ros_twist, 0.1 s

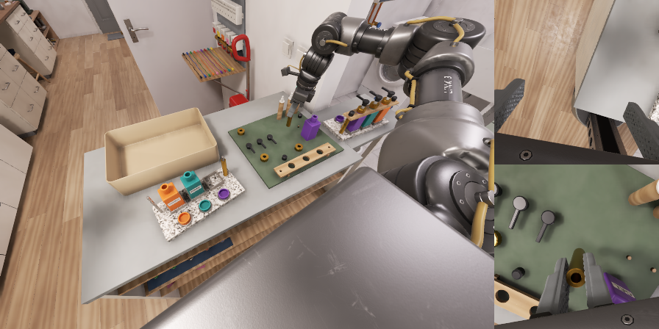R 517 -532 150, 18 11 -98, 57 -82 1, 17. L 523 357 268, 0 0 -100, 0 -100 0, 110. Base. Head -34 53. Camera 112 -42 602, 50 -34 -80, -56 -83 0

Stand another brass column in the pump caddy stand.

right_twist: {linear: {x: -0.017, y: 0.233, z: 0.059}, angular: {x: -0.01, y: 0.02, z: 0.25}}
right_gripper: {position: 0.000}
left_twist: {linear: {x: 0.000, y: 0.000, z: 0.000}, angular: {x: 0.00, y: 0.00, z: 0.00}}
left_gripper: {position: 0.110}
cmd_vel: {linear: {x: 0.000, y: 0.000}, angular: {z: 0.00}}
head: {pan: 0.00, tilt: 0.00}
